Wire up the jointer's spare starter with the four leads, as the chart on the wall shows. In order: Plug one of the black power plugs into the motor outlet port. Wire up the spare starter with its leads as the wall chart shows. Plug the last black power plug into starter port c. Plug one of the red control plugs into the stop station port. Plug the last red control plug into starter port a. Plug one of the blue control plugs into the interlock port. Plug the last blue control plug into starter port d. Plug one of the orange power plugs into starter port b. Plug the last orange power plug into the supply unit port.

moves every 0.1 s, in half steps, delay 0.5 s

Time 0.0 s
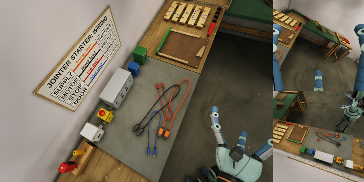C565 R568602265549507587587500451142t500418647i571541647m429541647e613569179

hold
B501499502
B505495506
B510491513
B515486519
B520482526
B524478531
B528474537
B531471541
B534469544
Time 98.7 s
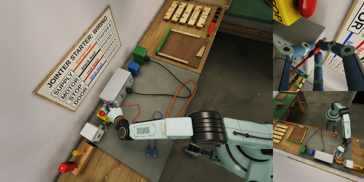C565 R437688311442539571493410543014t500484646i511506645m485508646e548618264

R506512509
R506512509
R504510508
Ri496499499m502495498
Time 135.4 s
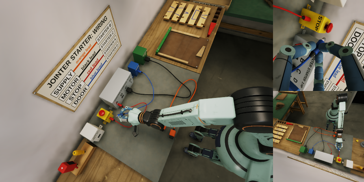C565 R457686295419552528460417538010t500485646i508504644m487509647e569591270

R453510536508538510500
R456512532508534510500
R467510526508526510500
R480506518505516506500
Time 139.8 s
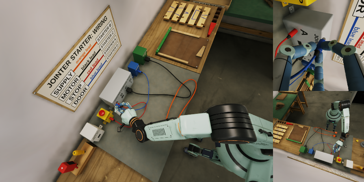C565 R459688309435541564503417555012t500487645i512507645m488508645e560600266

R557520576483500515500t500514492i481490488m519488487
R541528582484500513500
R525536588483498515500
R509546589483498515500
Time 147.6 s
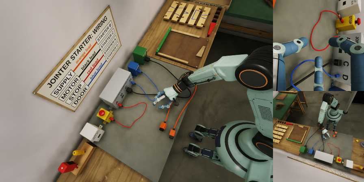C565 R515702312428556459432453556047t500468647i527516647m473516646e587591302

R525534461503466492500
R519528472502476494500
R511516484501486496500
R506508492499492497500
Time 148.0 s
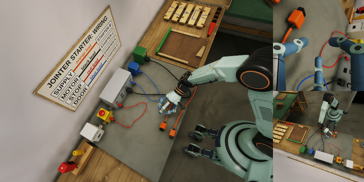C565 R523705301445561443417457535047t500468647i527516647m473516646e585592302

hold
hold
hold
R498500499498500496500
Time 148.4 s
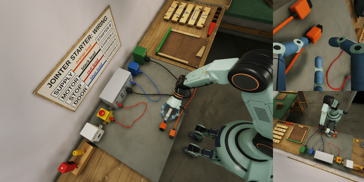C565 R528712294461564434409461516047t500468647i527516647m473516646e581596303

R496502499494500491500
R490504500489500485500
R484504501486500478500
R483506500482500473500
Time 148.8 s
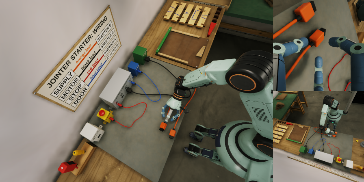C565 R529712293463564433409462514047t500468647i527516647m473516646e581596303

R483506500479500474500
R484508499481500475500
R485508497483500476500
R487510491487500484500
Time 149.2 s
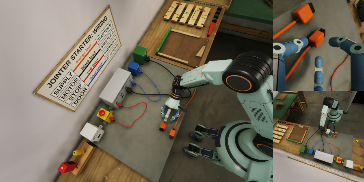C565 R527713293470563428405473516047t500468647i527516647m473516646e578599304

R488516482492500490500
R491520474
R492522473
R494522477
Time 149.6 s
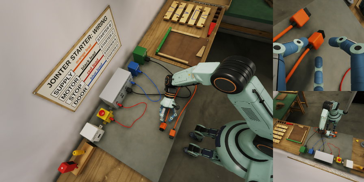C565 R524714292483557420402495518047t500468647i527516647m473516646e572607307

R496520481t500506500i495497500m504497500
R500514490t500512500i490494500m510494500
R499508497t500512500i490494500
R500504500t500501499i498499499m501499499
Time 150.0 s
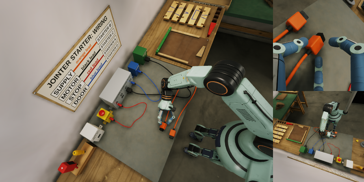C565 R522718287485555418402500518047t500468647i527516647m473516646e568611306

Rt500505496i495497496m506493495
Rt500511494i490494493m512489492
Rt500514494i487492493m514488493
Rt500515494i489493495m514487493
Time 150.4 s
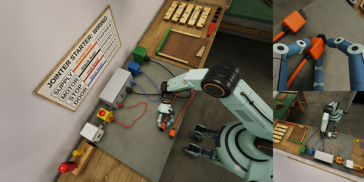C565 R522721285485555418402500518033t500475648i520512647m478514647e567613306

R500498500i494497498m512485493
R500492500t500515494i496498499
R500486500t500516493m512484492
R500478500
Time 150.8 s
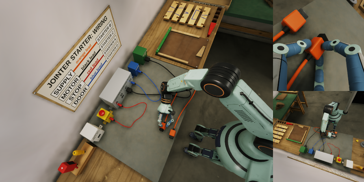C565 R522722285485555418402500518024t500476646i511506641m482515645e567613306

R500470500i496498497m512482491
R500468500
R500472500m512481491
R500482500t500517493i496498498
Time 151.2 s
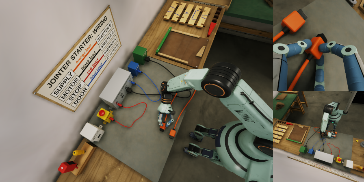C565 R522720285485555418402500518022t500476646i508505641m482515645e567612306

hold
Rm512480491
hold
Rt500521490i492496495m516478488
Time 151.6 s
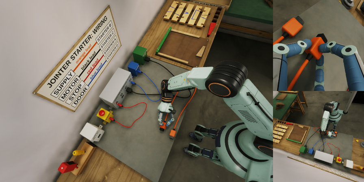C565 R522714285485555418402500518022t500476646i508505640m482514645e569607304

R493492507499500502500t500531482i482489485m529472475
R481482516501502503500t500536478i478487481m534470469
R469472527504504505500t500536477i480488483m534470468
R459466535504506508500i483490486m533470468
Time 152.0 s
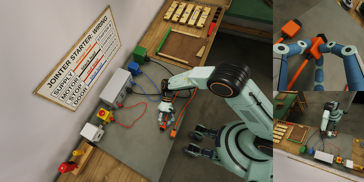C565 R522713285485555418402500518022t500475646i508505640m481513645e570607304

R457466538505508511500t500535478i487492491m530471471
R455470540505510511500t500530483i493496498m524473479
R450474543505516511500t500533480i490495495m527471475
R449482545505524511500t500536476i487493491m531470470
